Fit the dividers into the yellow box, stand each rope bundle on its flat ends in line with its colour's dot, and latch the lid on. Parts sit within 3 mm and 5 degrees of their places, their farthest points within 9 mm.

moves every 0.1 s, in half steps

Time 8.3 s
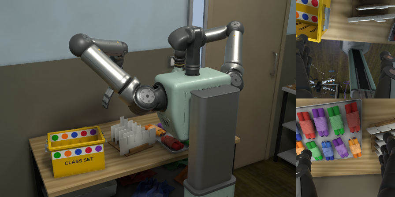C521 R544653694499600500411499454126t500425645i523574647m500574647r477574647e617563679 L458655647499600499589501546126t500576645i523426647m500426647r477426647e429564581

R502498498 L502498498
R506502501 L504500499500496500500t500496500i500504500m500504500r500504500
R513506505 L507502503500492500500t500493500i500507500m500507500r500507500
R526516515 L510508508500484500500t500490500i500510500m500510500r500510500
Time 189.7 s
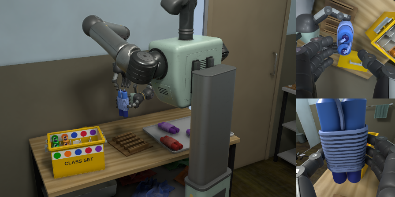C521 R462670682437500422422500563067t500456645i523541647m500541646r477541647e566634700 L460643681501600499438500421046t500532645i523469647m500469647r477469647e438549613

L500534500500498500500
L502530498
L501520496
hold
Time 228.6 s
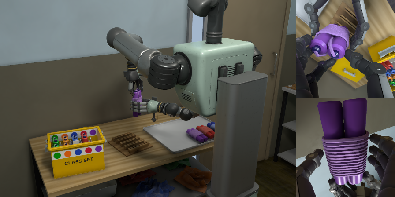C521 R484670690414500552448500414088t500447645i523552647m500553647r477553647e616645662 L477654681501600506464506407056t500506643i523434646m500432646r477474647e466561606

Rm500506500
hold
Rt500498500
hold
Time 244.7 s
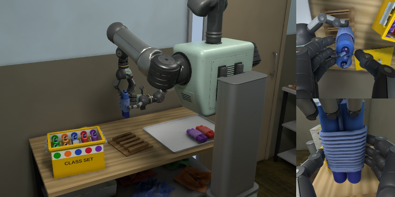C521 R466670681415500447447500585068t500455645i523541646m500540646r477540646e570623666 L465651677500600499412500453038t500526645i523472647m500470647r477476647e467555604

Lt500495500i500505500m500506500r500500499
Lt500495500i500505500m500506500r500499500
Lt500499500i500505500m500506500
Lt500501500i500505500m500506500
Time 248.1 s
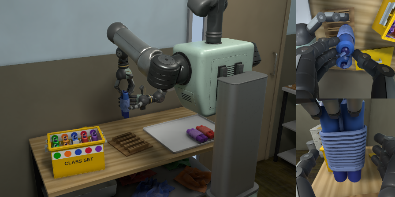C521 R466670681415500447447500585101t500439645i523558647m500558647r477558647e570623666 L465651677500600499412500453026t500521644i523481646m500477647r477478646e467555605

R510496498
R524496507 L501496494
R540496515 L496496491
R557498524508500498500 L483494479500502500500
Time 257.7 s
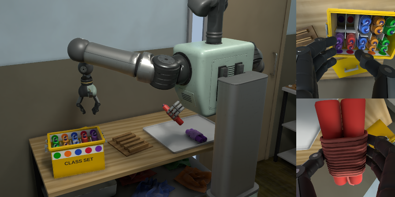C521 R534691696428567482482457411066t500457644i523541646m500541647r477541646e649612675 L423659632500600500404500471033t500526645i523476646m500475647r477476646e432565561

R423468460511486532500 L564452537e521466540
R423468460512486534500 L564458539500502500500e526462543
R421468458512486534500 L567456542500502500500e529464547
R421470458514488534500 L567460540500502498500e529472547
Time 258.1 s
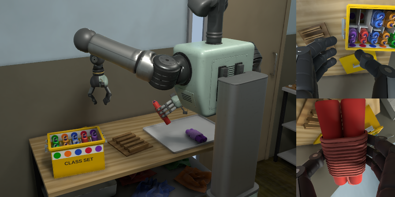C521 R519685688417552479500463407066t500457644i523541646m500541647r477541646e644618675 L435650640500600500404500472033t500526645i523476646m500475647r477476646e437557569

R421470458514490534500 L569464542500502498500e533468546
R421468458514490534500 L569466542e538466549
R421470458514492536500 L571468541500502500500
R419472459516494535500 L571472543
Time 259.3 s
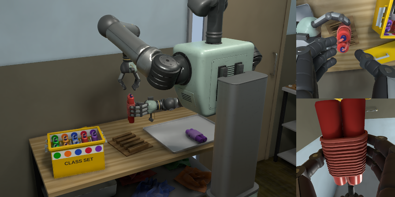C521 R475670668403500476524500403066t500457644i523541646m500541647r477541646e616640667 L473639664501600500403500476033t500526645i523476646m500475647r477476646e458546593

R502498498
hold
Lt500502500i500498500m500498500r500498500
L502500498t500506500i500494500m500494500r500494500
Lt500507500i500493500m500493500r500493500
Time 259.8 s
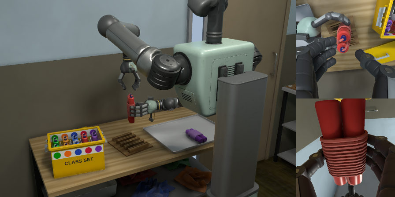C521 R475670668403500476524500403066t500457644i523541646m500541647r477541646e616640667 L473639664501600500403501476037t500528645i523474646m500474647r477474646e458546593

hold
hold
hold
L502500498
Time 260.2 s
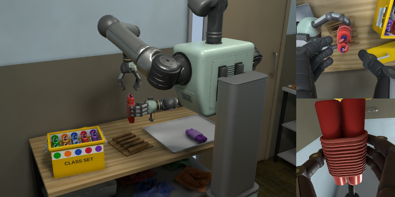C521 R475670668403500476524500403066t500457644i523541646m500541647r477541646e616640667 L473639664501600500403501476047t500533645i523469646m500468647r477469646e458546593

L503510497500500502500
L505524497499502504500
L508532498
L508536498500500502500
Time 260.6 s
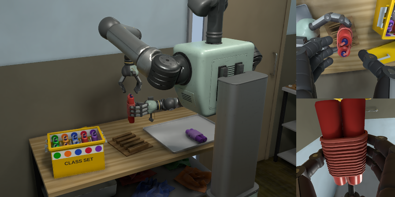C521 R475670668403500476524500403066t500457644i523541646m500541647r477541646e616640667 L474644664499600499403499476047t500533645i523469646m500468647r477469646e459549595

L503536497500500502500
L499532496
L499526496
L499518496
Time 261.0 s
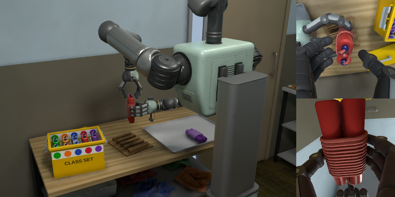C521 R475670668403500476524500403066t500457644i523541646m500541647r477541646e616640667 L474651664498600499403498477047t500533645i523469646m500468647r477469646e458553597

L502508498
hold
L502498498
hold
Lt500499500i500501500m500502500r500501500
L499502496t500495500i500505500m500506500r500505500
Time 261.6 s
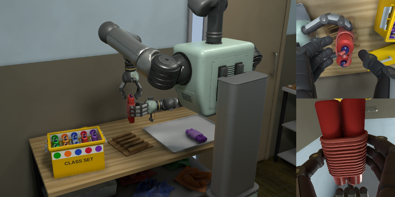C521 R475670668403500476524500403066t500457644i523541646m500541647r477541646e616640667 L474652664498600499403498477047t500533645i523469646m500468647r477469646e458554597

L499506496
L502506498i500505500m500506500r500505500
Lt500495500i500505500m500506500r500505500
Lt500495500i500504500m500506500r500504500
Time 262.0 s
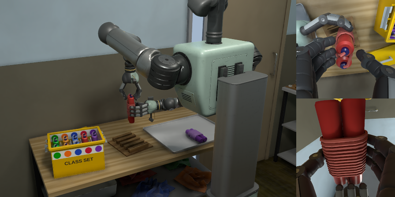C521 R475670668403500476524500403066t500457644i523541646m500541647r477541646e616640667 L474653665498600499403498477036t500529645i523474646m500475647r477474646e458554597

L501498496i500505500m500502499r500504500
Lt500496500i500504500m500500499r500504500
Lt500496500i500504500r500504500
Lt500496500i500504500r500499500
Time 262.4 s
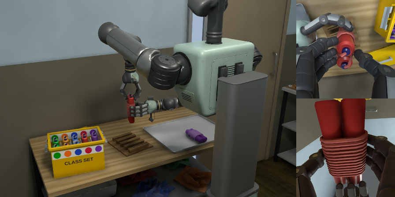C521 R475670668403500476524500403066t500457644i523541646m500541647r477541647e616640667 L474653664498600500403498477031t500524645i523479646m500476646r477477647e458554597

Lt500501500i500504500
Li500501500
Lt500489496i500505498m500505499r500508498
Rt500524496i500485498m500486498r500486498 Lt500482494i500508497m500509498r500511497
Rt500508500i500495500m500495500r500495500 Lt500484495m500508498r500509498
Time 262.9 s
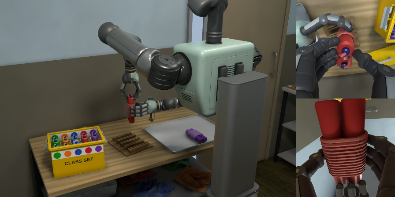C521 R475670668403500476524500403067t500456644i523541646m500541647r477541647e616640667 L474653664498600500403498477027t500522644i523481646m500477646r477477646e458554597

Rt500499500i500501500m500501500r500501500 Lt500483494i500508497m500509498r500510497
Lt500481493i500510497m500510497r500512497
Ri500501500m500501500r500501500
Rt500500499i500501500m500501500r500501500 Lm500511497
Rt500498500i500503500m500503500r500503500
Rt500494500i500507500m500507500r500507500
Rt500490500i500509500m500509500r500509500
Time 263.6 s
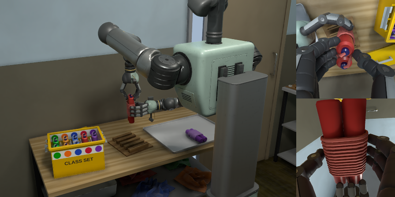C521 R475670668403500476524500403075t500453644i523546647m500546647r477546647e616640667 L474653664498600500403498477027t500521644i523482646m500477646r477477647e458554597

Rt500489500i500511500m500510500r500510500
Rt500489500i500510500m500510500r500510500
Ri500507500
hold
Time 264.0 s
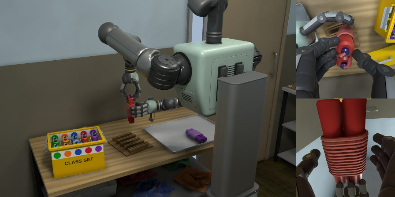C521 R475670668403500476524500403098t500441645i523557647m500557647r477557647e616640667 L474653664498600499403498477027t500521644i523482646m500477646r477477647e458554597

Rt500498500
hold
hold
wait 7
R503498497
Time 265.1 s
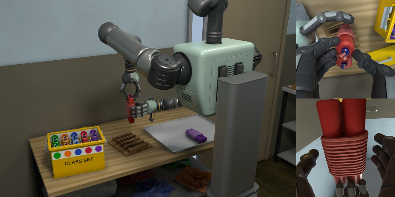C521 R475670668403500476524500403101t500439645i523558647m500558647r477558647e616640667 L474653664498600499403498477027t500521644i523482646m500477646r477477647e458554597

R510498500
R526498504 L499496496
R543498509 L492494492
R559502515496500493500 L477490479500498500500
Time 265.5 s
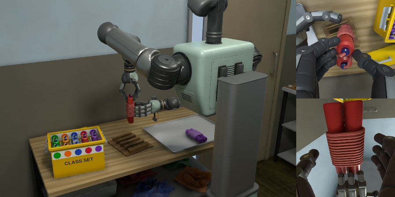C521 R482670670403501476524499403101t500439645i523558647m500558647r477558647e621639668 L472653663498600499403498476027t500521644i523482646m500477646r477477647e457554596

R568506518492500483500 L458488467e477490472
R566510520488502476500 L443490456502498500500e468488460
R563514523485502469500 L433492450502496500500t500480492i500510497m500512497r500514496
R563516527484504465500 L426494447t500477490i500512496m500513496r500515495
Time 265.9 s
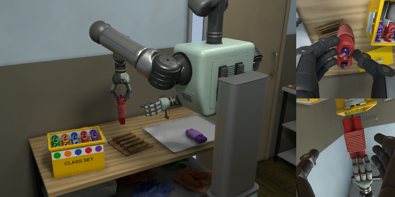C521 R494673674404515477521487403101t500439645i523559647m500558647r477558647e633632670 L462651656498600500403498474027t500521644i523482646m500477646r477478647e450552587

R562520527484504465500 L428496446500498498500t500475488i500513495m500515495r500516494
R563522527484506465500 L428498446t500473488i500514495m500516495r500517494
R561520525486508466500 L429498448500496500500
R563522527486510466500 L429500448t500474488e476502456
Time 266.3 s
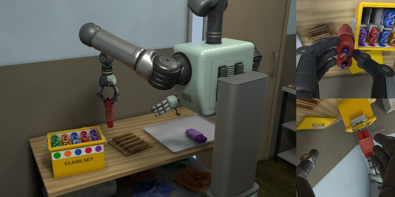C521 R510679681411540479509470405101t500439645i523559647m500558647r477558647e642623673 L444651643499600500404499472026t500521644i523482646m500477646r477478646e442552575

R562520527486510466500 L431500448500496500500e481500459
R562522527486510464500 L429502448e481504459
R562522527488512464500 L429502448500496500500e481508461
R559524526488514466500 L431506448e479518462
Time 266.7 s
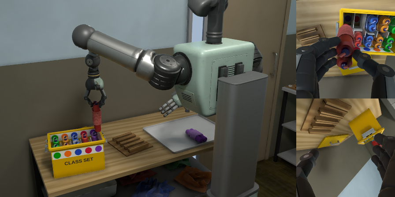C521 R523685688422560481491460409101t500439645i523559647m500558647r477558647e647616674 L429652633500600500405500470026t500521644i523482646m500477646r477478646e437553564

R559524526489514468500 L433510450500498500500e479526464
R559524526491516467500 L443514456500498500500
R559524526492516465500 L458512467500498500500
R562526527492518465500 L475506481
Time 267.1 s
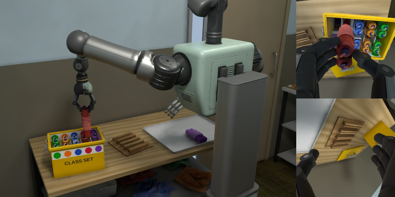C521 R536691694437576485470458414101t500439645i523559647m500558647r477558647e648612676 L417655624500600500405500468026t500521644i523482646m500477646r477478646e433557557

R560526528492520467500 L492502494
R560526528493520469500e486486511 L502498498
R559528526495520468500
R557528526497520468500
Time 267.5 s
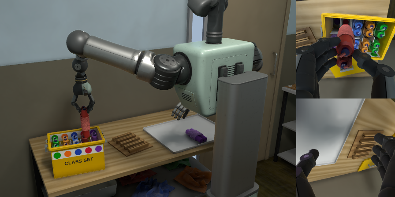C521 R550698700455588489448464423101t500439645i523559647m500558647r477558647e647609677 L417656624500600500405500469026t500521644i523482646m500477646r477478646e433557556

R555528525497522468500
R557528526499522467500
R557530526501522467500 L502498498
R555532525501524469500
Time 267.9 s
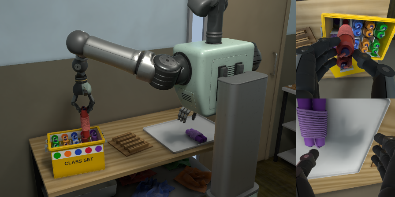C521 R562705706475597494428478434101t500439645i523559647m500558647r477558647e643609679 L417656624500600500405500468026t500521644i523482646m500477646r477478646e433557556

R555536525503524469500
R550540521506524470500
R543538519506522472500
R531530511503516479500
